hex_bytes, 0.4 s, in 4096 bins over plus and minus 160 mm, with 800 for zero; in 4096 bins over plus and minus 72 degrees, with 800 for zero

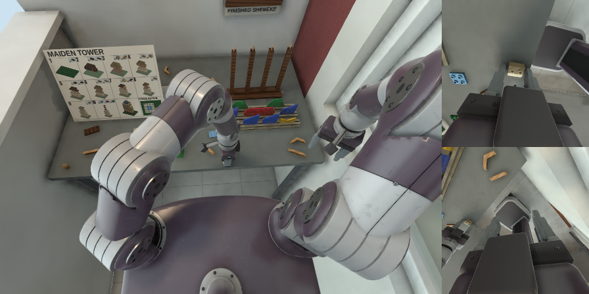R 320 570 295, 0 100 1, 85 0 -53, 71. L 22 767 359, 0 100 0, 8 0 -100, 42. Base. Camera 789, 0 88 47, 100 0 0

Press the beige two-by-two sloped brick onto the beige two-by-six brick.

8008008008008008003FE8087FC7FD7FD7FD800EDA800800800
